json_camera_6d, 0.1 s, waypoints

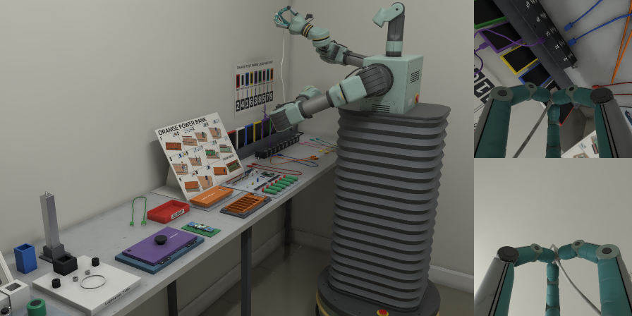R 186 -654 2095, -77 -54 35, -35 80 48, 10, tips 0 -6 132, 14 8 132, -14 8 132. L 214 -157 2233, -51 52 68, 52 82 -24, 7, tips 0 9 131, 12 -6 132, -12 -6 133. Base. Camera 679, 0 -96 -29
{"right": {"position": [0.186, -0.654, 2.095], "rotation": [0.538, -0.246, 0.806, -0.352, 0.803, 0.480], "gripper": 0.010, "thumb": [0.000, -0.006, 0.132], "index": [0.014, 0.008, 0.132], "middle": [-0.014, 0.008, 0.132]}, "left": {"position": [0.214, -0.157, 2.233], "rotation": [0.690, -0.229, 0.687, 0.516, 0.821, -0.245], "gripper": 0.007, "thumb": [0.000, 0.009, 0.131], "index": [0.012, -0.006, 0.132], "middle": [-0.012, -0.006, 0.133]}, "base": [0.000, 0.000, 0.000]}

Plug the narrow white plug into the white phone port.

{"right": {"position": [0.214, -0.655, 2.143], "rotation": [0.507, -0.170, 0.845, -0.357, 0.851, 0.385], "gripper": 0.000, "thumb": [-0.001, 0.001, 0.126], "index": [-0.014, 0.001, 0.109], "middle": [0.014, 0.000, 0.106]}, "left": {"position": [0.214, -0.157, 2.233], "rotation": [0.683, -0.231, 0.693, 0.522, 0.818, -0.242], "gripper": 0.005, "thumb": [0.000, -0.005, 0.120], "index": [-0.012, 0.005, 0.110], "middle": [0.013, 0.006, 0.109]}, "base": [0.000, 0.000, 0.000]}
